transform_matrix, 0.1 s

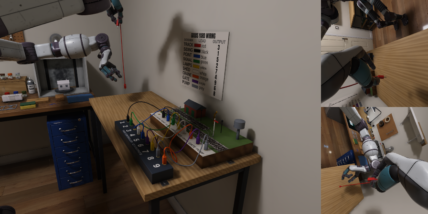R 735 372 505, 35 26 -90, -59 81 1, 0, tips 23 44 152, 26 70 155, 9 56 79. L 727 440 186, 57 -37 -73, 70 69 19, 18, tips 21 -31 153, 22 -85 155, 9 -55 92. Base. Camera 417 -832 445, 41 85 -33, 90 -43 1
right matrix: -0.733 -0.585 0.348 0.735 -0.526 0.811 0.257 0.372 -0.432 0.006 -0.902 0.505; gripper: 0.000; thumb: 0.023 0.044 0.152; index: 0.026 0.070 0.155; middle: 0.009 0.056 0.079
left matrix: -0.436 0.695 0.572 0.727 0.615 0.694 -0.374 0.440 -0.657 0.189 -0.730 0.186; gripper: 0.018; thumb: 0.021 -0.031 0.153; index: 0.022 -0.085 0.155; middle: 0.009 -0.055 0.092
base: 0.000 0.000 0.000

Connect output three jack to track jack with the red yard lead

right matrix: -0.733 -0.585 0.348 0.735 -0.525 0.811 0.257 0.372 -0.433 0.005 -0.901 0.505; thumb: 0.025 0.063 0.146; index: 0.028 0.050 0.147; middle: 0.009 0.055 0.080
left matrix: -0.351 0.660 0.665 0.739 0.688 0.663 -0.295 0.431 -0.635 0.354 -0.687 0.166; index: 0.022 -0.084 0.155
